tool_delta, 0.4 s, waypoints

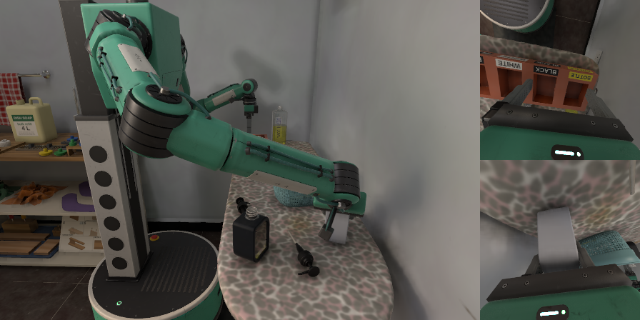R 254 391 648, 27 71 65, -92 0 38, 56. L 44 353 1425, 0 100 0, 4 0 100, 110. Base. Camera 1170, 0 35 94, 100 1 0

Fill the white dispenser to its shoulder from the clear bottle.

R500500500500500501495 L497502487501491474471 B500500500
